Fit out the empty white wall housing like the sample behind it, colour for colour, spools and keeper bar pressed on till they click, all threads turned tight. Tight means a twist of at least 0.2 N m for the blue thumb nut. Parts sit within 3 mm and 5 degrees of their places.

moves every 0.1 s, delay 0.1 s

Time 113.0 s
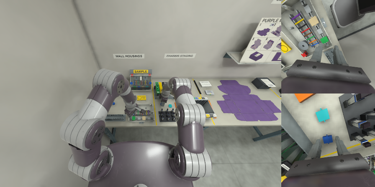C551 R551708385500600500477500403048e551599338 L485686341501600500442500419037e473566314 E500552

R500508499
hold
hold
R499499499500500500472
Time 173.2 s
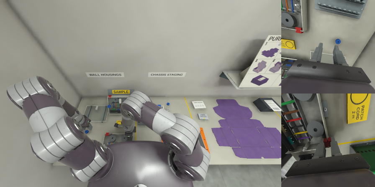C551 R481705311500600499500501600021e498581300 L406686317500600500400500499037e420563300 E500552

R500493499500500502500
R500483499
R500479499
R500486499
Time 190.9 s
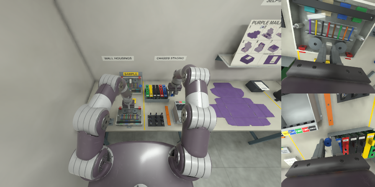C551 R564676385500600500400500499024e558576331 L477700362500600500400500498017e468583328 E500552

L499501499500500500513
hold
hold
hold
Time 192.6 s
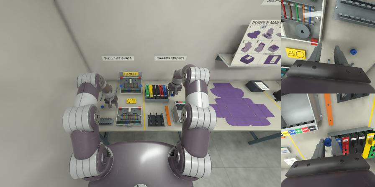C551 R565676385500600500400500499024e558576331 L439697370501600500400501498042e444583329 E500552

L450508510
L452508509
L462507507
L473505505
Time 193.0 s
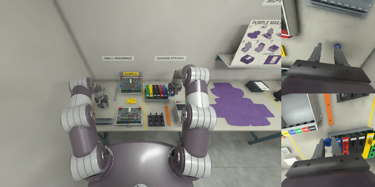C551 R565676385500600500400500499024e558576331 L418701375501600500400501499042e431591331 E500552

L485502502
L495500500
hold
hold
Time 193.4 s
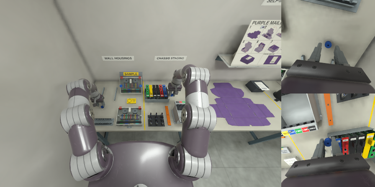C551 R565676385500600500400500499024e558576331 L410702376501600500400501499042e427595331 E500552

hold
hold
hold
L501499499
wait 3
L500509500
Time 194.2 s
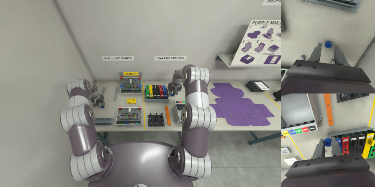C551 R565676385500600500400500499024e558576331 L410702376500600500400500499042e427595331 E500552

L500519501
L500520501
L500515500
L500508499
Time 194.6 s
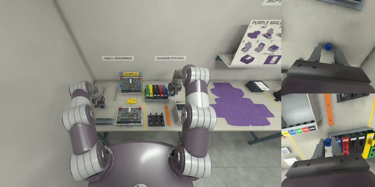C551 R565676385500600500400500499024e558576331 L410709377500600500400500499042e426601332 E500552

hold
hold
L501499499500500500470
L501499499
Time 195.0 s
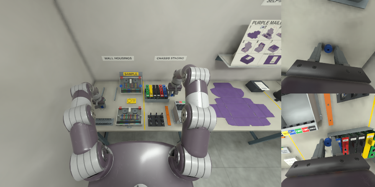C551 R565676385500600500400500499024e558576331 L410711377500600500400500499042e426603332 E500552

hold
hold
hold
hold
R491498493 L500493499
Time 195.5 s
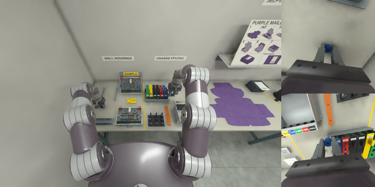C551 R565676385500600500400500499024e558576331 L410711377500600500400500499025e426603332 E500552

R479498488 L501485498
R468502482 L506474495
R460508478 L514467490
R458510476500500501500 L527471482
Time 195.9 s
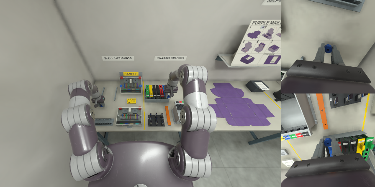C551 R554677379501600501400501500024e554572329 L412703376500600501400500499025e427597331 E500552

R457510476 L538480476
R457510476 L543485473
R457511476 L544487472500499500500
R457511477 L544487472
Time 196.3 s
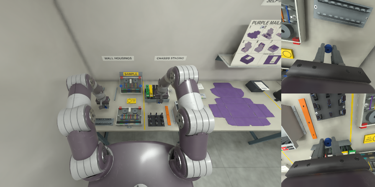C551 R535682369501600500400501500024e543570326 L428695366499600501400500499025e436582327 E500552

R457510476 L544488472
R457510476 L545491472499500499500
R457510477 L543496473
R457511477 L530507480
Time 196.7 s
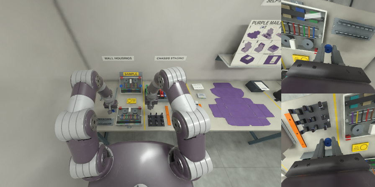C551 R517687359501600500400501500024e531571324 L447691354499600501400499498025e448573322 E500552

R459512477 L516517488
R468517483 L507514495
R480520489500500502500
R491513494
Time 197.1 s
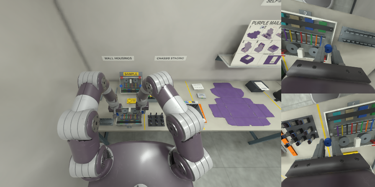C551 R502693350501600500400501500024e519574321 L454696350500600500400500498025e454575323 E500552

R498504498500500501500
hold
hold
hold
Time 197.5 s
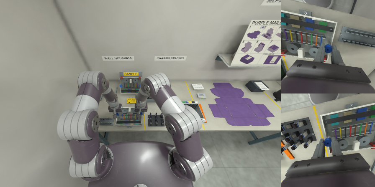C551 R500696349499600500400499500024e517577321 L454696350500600500400500498025e453575323 E500552

hold
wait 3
R499503499 L500503500
R498507499 L500506501
R498509499 L500508500
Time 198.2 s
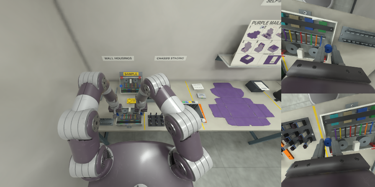C551 R500697350499600500400499500024e517578322 L454697350500600500400500498025e453575323 E500552

R499509499 L500508499
R500505499
L501501499
hold
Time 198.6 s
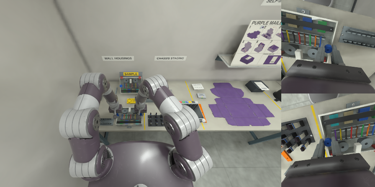C551 R499700350500600500400500500024e516580323 L453699351500600500400500498025e453578325 E500552

hold
R500501499500517500500 L501501499500520499500
R500501499500533500500 L501501499500540499500
R500501499500539500500 L501501499500548500500
R501501499500541500500 L501501499500549500500
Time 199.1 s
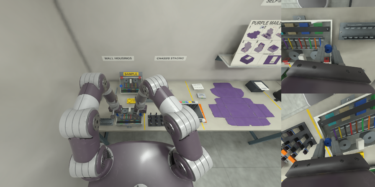C551 R499700350500600500403500524024e516581323 L453699351500600500404500527025e453578325 E500552

R501501499500541500500 L501501499500549499500
R501501499500541500500 L501501499501550499500
R501501499501541500500 L501501499501550499500
R501501499501540500500 L501501499500549500500
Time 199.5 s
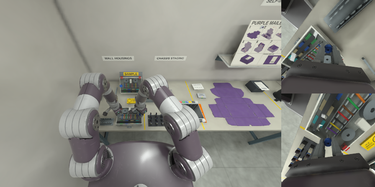C551 R499700350500600500434500575024e516581323 L453699351501600500447500585025e453578325 E500552

R501501498500540500500 L501501498500549500500
R501501498500541500500 L501501498500549500500
R501501498500541500500 L501501498500549500500
R501501498500540500500 L501501498501549500500
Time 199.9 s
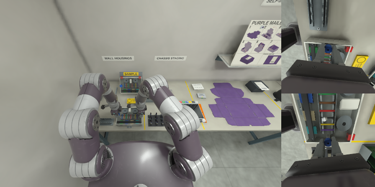C551 R499700350500600500489500599024e516581323 L453699351500600500517500598025e453578324 E500552

R501501498500540500500 L501501498501550500500
R501501498500541500500 L501501498500550499500
R501501498500541500500 L501501498500549499500
R501501498500538500500 L501501498500545500500
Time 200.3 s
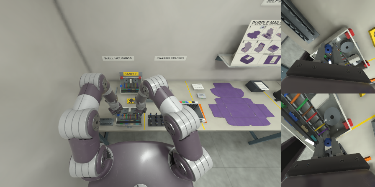C551 R499700350500600500548500588024e516581323 L453699351501600500579500561024e453578324 E500552

R501501498500524500500 L501501498501529500500
hold
hold
hold
